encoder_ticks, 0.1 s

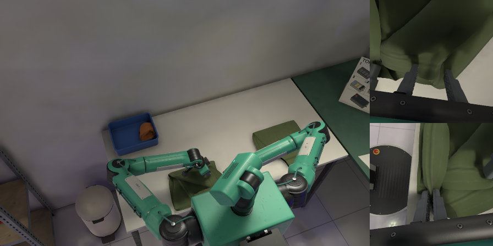R joints 73 52 -112 136 -126 45 -14, 337 -102 29, 2 49 -87, 96 22 14, 7. L joints 80 23 -104 113 -111 55 10, 453 -48 50, 4 -37 -93, 99 10 0, 46. Torso joints 647. Base. Camera -327 345 1650, 56 -20 -80, -34 -94 -1
2879,2644,772,3593,618,2560,1892,7,2954,2311,859,3330,791,2676,2162,46,647,0,0,2048

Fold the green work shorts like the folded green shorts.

2878,2642,771,3591,619,2560,1892,4,2955,2312,860,3329,793,2676,2161,6,647,0,0,2048
